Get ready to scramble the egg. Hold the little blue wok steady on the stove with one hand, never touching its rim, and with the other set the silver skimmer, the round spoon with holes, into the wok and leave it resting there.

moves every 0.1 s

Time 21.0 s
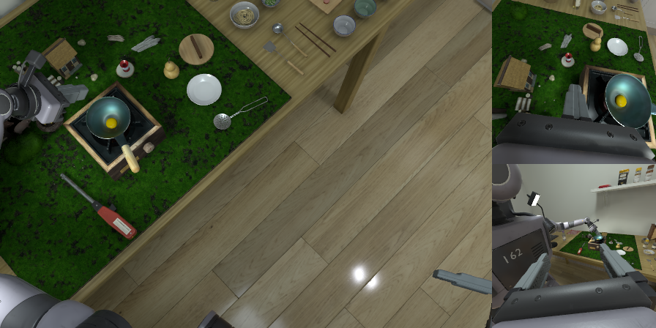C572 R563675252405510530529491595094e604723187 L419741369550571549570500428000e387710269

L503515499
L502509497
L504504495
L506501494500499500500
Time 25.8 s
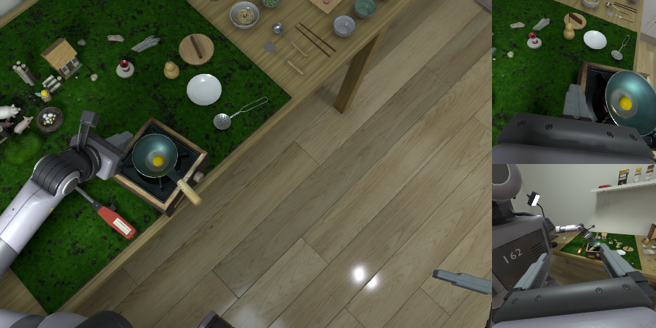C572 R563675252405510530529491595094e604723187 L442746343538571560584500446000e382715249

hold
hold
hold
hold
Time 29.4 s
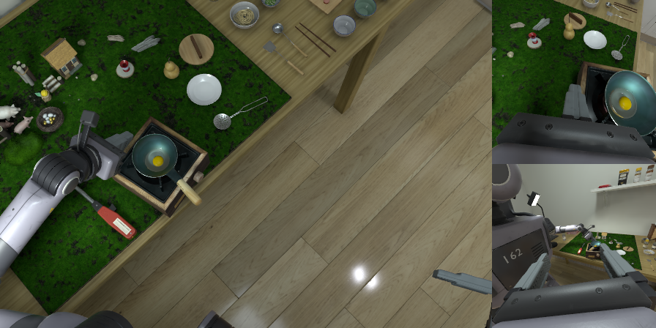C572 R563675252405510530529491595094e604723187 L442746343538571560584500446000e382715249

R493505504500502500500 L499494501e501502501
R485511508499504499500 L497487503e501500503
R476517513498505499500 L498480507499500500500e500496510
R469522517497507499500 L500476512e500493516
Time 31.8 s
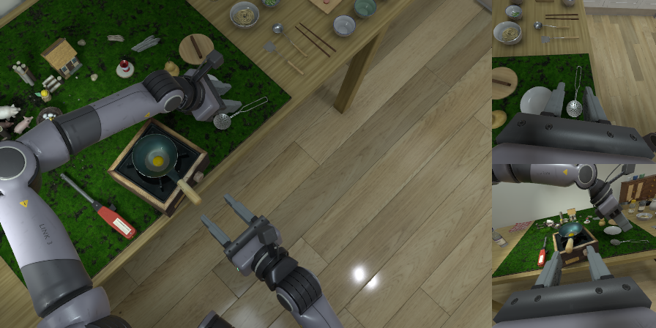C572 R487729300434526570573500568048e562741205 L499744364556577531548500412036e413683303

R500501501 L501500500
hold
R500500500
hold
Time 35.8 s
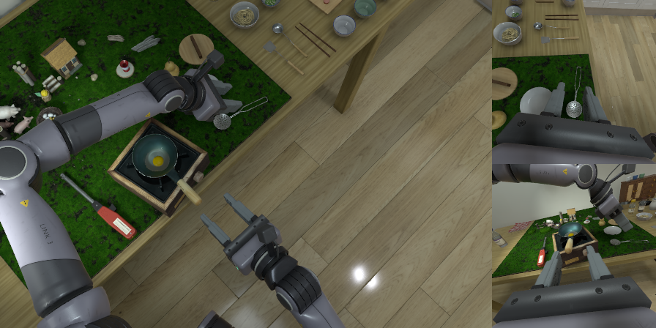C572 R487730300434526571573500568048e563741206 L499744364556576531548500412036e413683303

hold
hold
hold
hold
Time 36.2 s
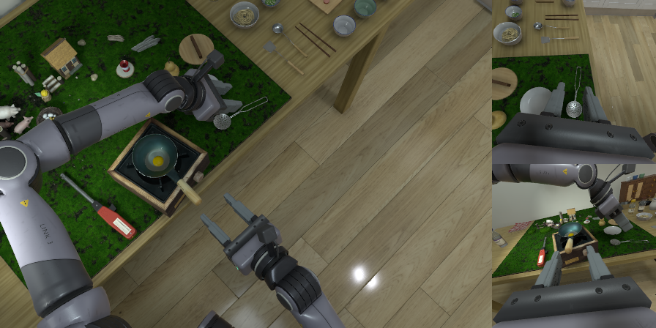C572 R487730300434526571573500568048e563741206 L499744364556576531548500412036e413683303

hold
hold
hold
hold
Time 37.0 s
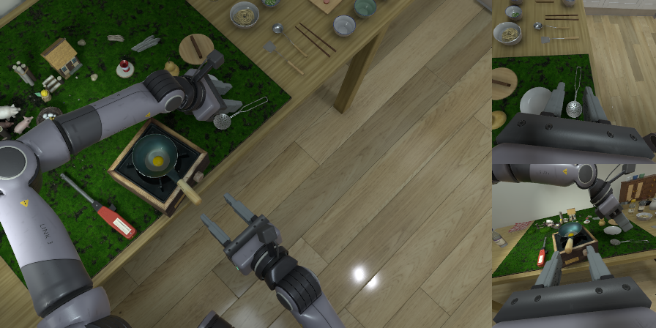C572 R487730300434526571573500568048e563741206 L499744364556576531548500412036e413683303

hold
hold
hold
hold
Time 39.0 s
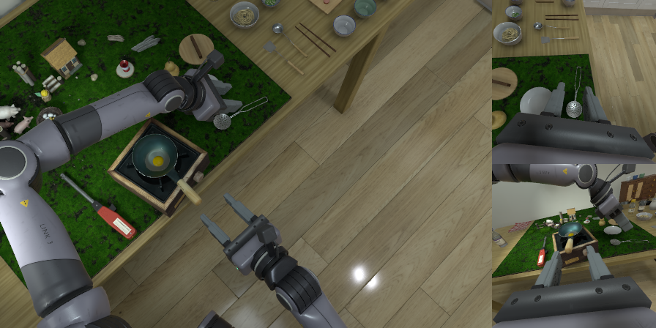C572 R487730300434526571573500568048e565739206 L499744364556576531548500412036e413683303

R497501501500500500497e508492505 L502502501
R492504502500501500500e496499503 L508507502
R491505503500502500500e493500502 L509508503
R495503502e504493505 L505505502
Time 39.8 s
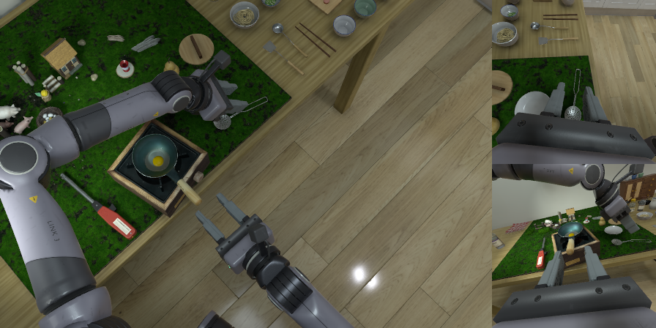C572 R484731301436526572575500567041e570731211 L503747365557576531548500412036e417683305

R487507507500502500500 L518515506
R492504505e493498505 L512510504
Re505491506
R499500501e506489506 L501500501501500500497
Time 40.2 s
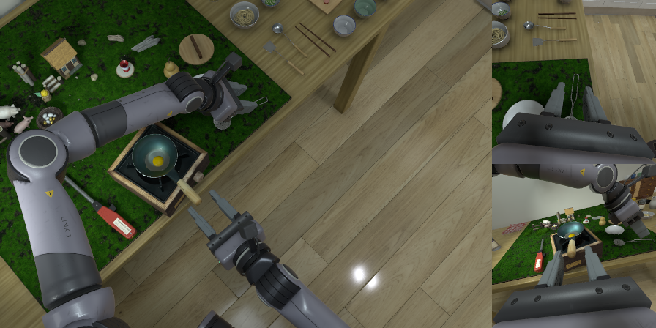C572 R481733303437526573576500565041e568730214 L508751367557577531548500412036e423684308

R494502506500500500497e497491507 L507506504500500500497
R491504510e493490509 L513511505
R494503507e498488509 L510508503
Re505486508
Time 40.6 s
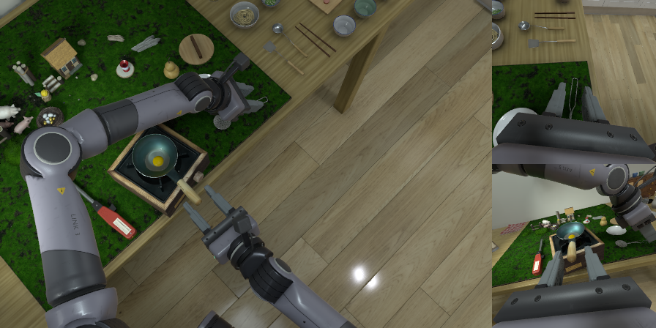C572 R478734306437526573576500565041e567725217 L511754368557577530548499412033e427685309

Re507485507
R500499500e506485506
R498500502e500491505 L502502501
R496501505 L504504501
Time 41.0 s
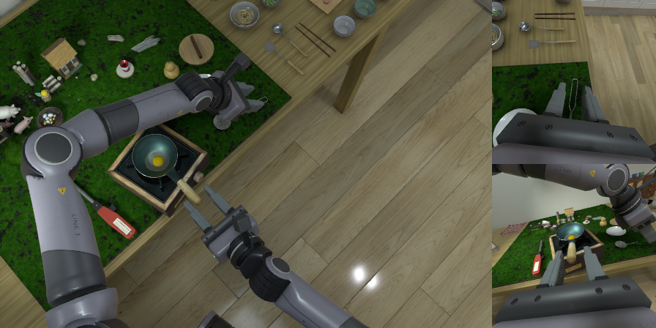C572 R478734306437526573576500565038e569720220 L512754368557577531548500412033e428685309

R496502504 L504504501
L503502501
hold
hold
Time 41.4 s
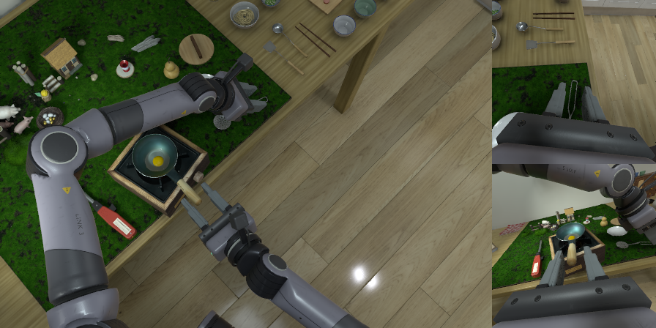C572 R477735307437526573576500565038e567719221 L513755369557576531548500412033e429686310

hold
hold
hold
hold
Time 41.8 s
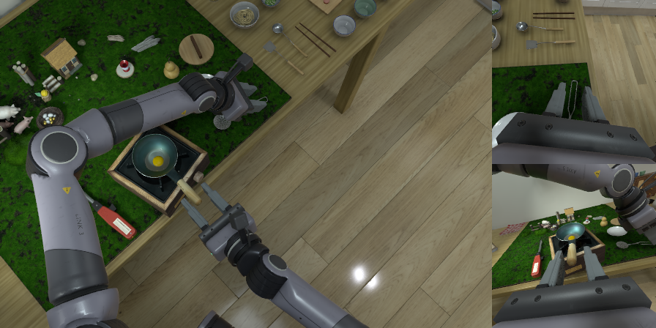C572 R477735307437526573576500565038e567719221 L513755369557577531548500412033e429686310

hold
hold
hold
hold
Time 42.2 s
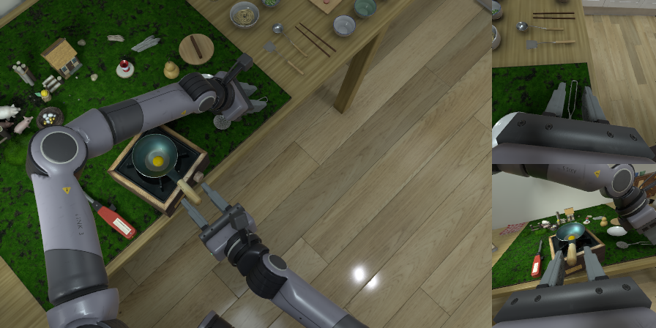C572 R477735307437526573576500565038e567719221 L513755369557577531548500412033e429686310

hold
hold
hold
hold
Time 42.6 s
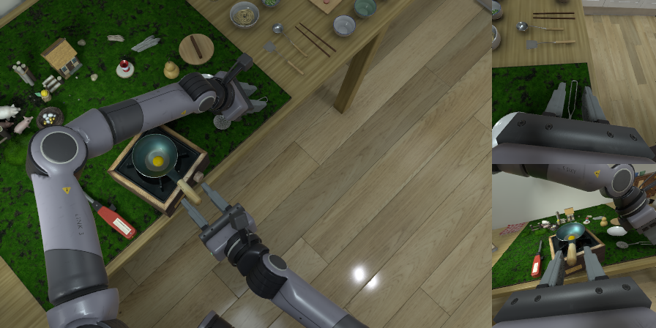C572 R477735307437526573576500565038e567719221 L513755369557577531548500412033e429686310

hold
hold
hold
hold
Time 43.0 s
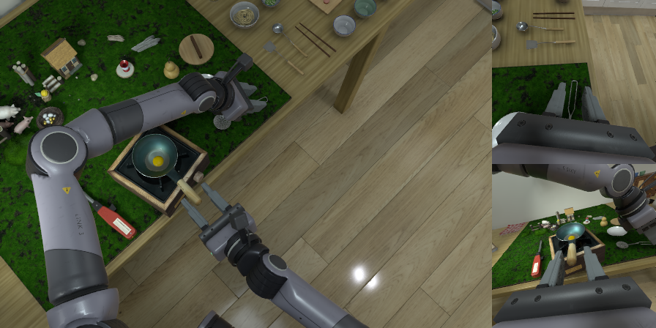C572 R477735307437526573576500565038e567719221 L513755369557577531548500412033e429686310

hold
hold
hold
hold
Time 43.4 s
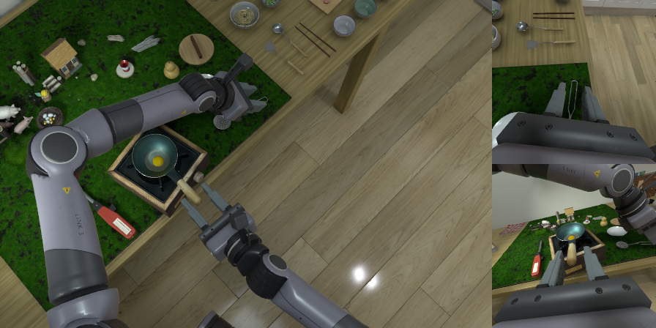C572 R477735307437526573576500565038e567719221 L513755369557577531548500412033e429686310

hold
hold
hold
hold
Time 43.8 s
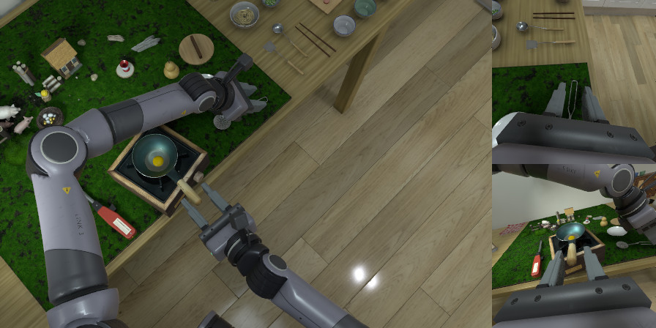C572 R477735307437526573576500565038e567719221 L513755369557577531548500412033e429686310

hold
hold
hold
hold
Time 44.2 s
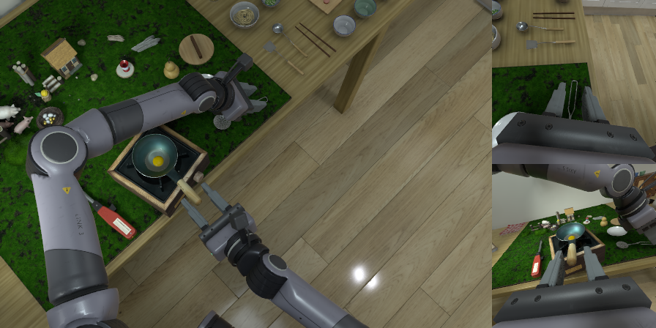C572 R477735307437526573576500565038e567719221 L513755369557577531548500412033e429686310

hold
hold
hold
hold
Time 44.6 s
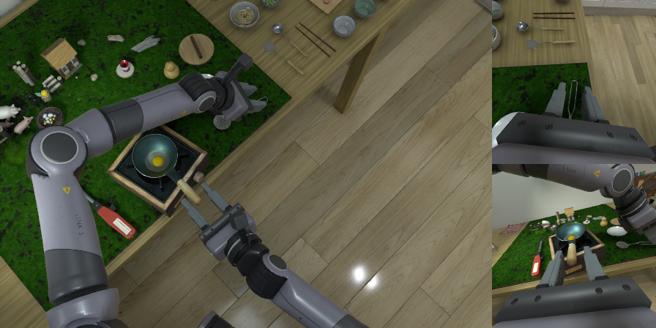C572 R477735307437526573576500565038e567719221 L513755369557577531548500412033e429686310

hold
hold
hold
hold
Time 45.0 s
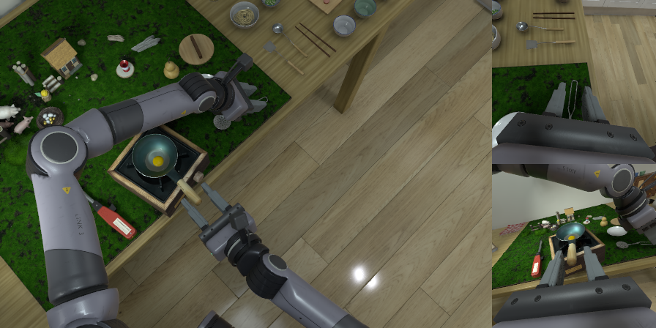C572 R477735307437526573576500565038e567719221 L513755369557577531548500412033e429686310

hold
hold
hold
hold
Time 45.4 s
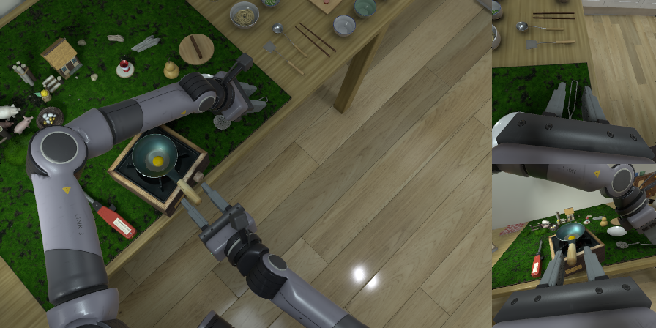C572 R477735307437526573576500565038e567719221 L513755369557577531548500412033e429686310

hold
hold
hold
hold
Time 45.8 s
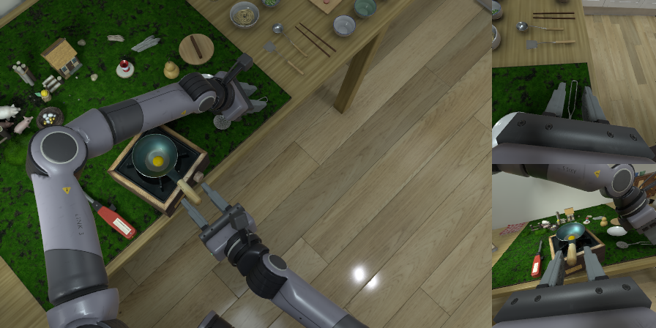C572 R477735307437526573576500565038e567719221 L513755369557577531548500412033e429686310

hold
hold
hold
hold
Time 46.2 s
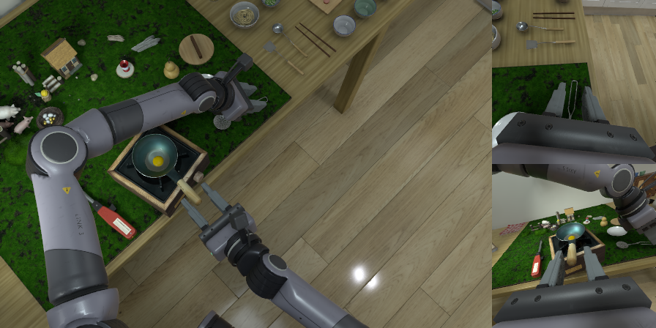C572 R477735307437526573576500565038e567719221 L513755369557577531548500412033e429686310

hold
hold
hold
hold
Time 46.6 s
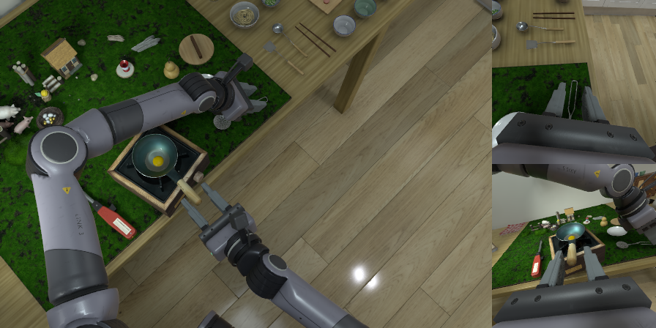C572 R477735307437526573576500565038e567719221 L513755369557577531548500412033e429686310

hold
hold
hold
hold
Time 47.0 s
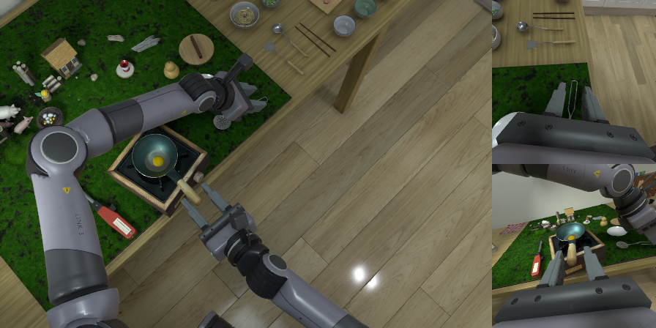C572 R477735307437526573576500565038e567719221 L513755369557577531548500412033e429686310

hold
hold
hold
hold
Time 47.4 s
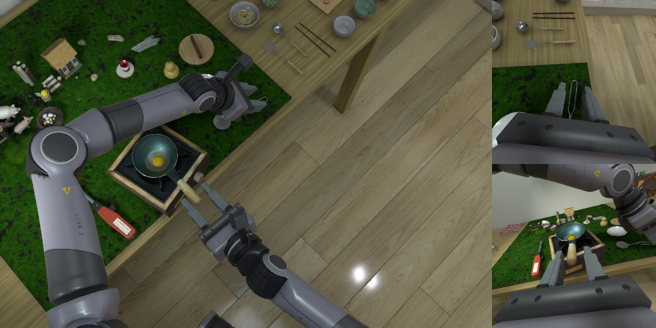C572 R477735307437526573576500565038e567719221 L513755369557577531548500412033e429686310

hold
hold
hold
hold
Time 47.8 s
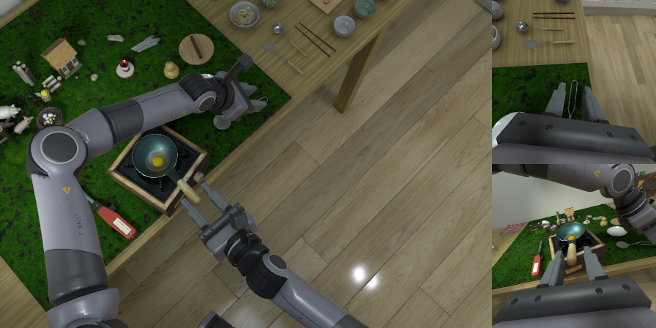C572 R477735307437526573576500565038e567719221 L513755369557577531548500412033e429686310

hold
hold
hold
hold
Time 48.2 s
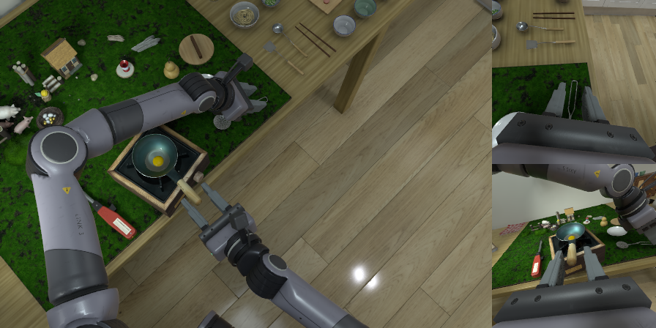C572 R477735307437526573576500565038e567719221 L513755369557577531548500412033e429686310

hold
hold
hold
hold
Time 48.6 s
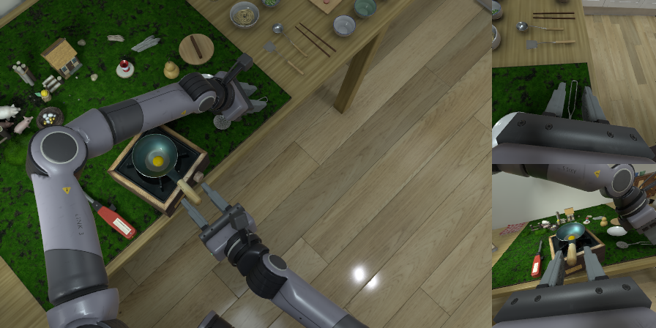C572 R477735307437526573576500565038e567719221 L513755369557577531548500412033e429686310

hold
hold
hold
hold
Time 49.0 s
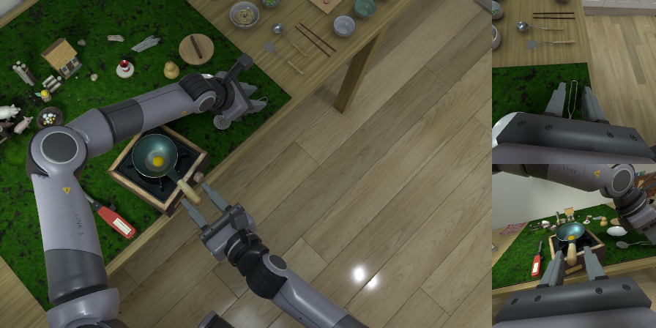C572 R477735307437526573576500565038e567719221 L513755369557577531548500412033e429686310

hold
hold
hold
hold
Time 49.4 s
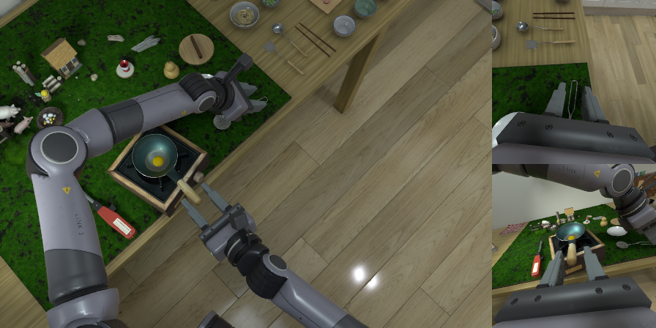C572 R477735307437526573576500565038e567719221 L513755369557577531548500412033e429686310

hold
hold
hold
L500501500
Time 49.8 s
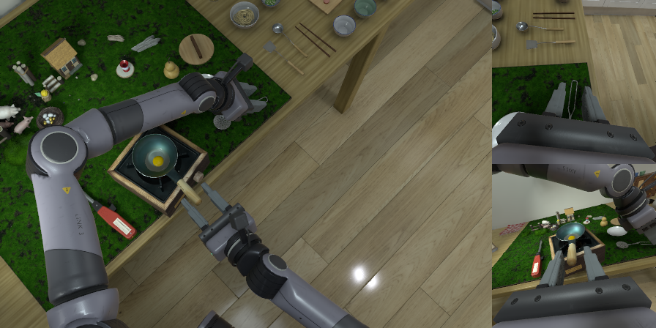C572 R477735307437526573576500565038e567719221 L513755369557577531548500412033e429686310

L502505501
R499500499500500500495 L503509501
L503509501500499501500
L503507501
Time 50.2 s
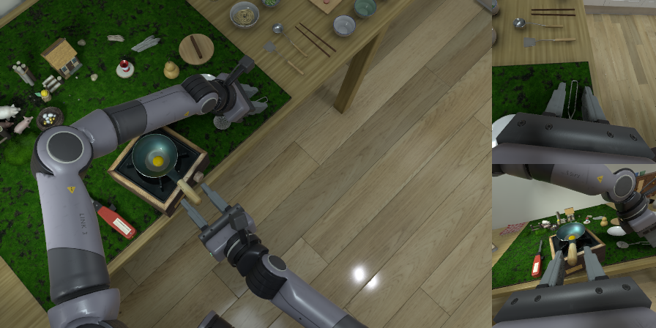C572 R477735307437526573576500565038e567720220 L514758369556577531549500413033e431687310

hold
R500500500500500500495
hold
R500500500500500500495 L500500500500500500495
